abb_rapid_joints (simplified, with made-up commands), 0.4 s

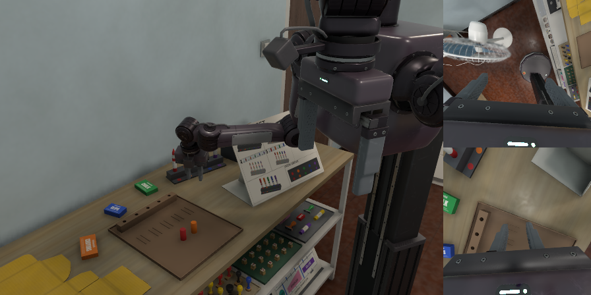R joints -8 15 14 97 32 -99 80, 361 -459 941, -12 -19 -97, -83 56 -1, 33. L joints -2 144 19 105 -84 55 119, 396 345 1416, 0 0 -100, 0 -100 0, 110. Torso joints 922. Base. Camera 670 701 1647, -30 -84 -44, -94 34 -1
T_ROB_R: MoveAbsJ [-7.9,15.3,14.0,97.4,31.6,-98.8,79.8], v10, fine, tool0;
T_ROB_R: g_MoveTo 33.3;
T_ROB_L: MoveAbsJ [-2.0,144.1,18.6,105.0,-83.9,55.3,118.7], v10, fine, tool0;
T_ROB_L: g_MoveTo 110.0;
Set_torso [922.5];
Set_base [0.0,0.0,0.0];

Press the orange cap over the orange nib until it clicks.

T_ROB_R: MoveAbsJ [-5.5,14.0,-3.7,94.6,31.7,-94.5,86.1], v300, fine, tool0;
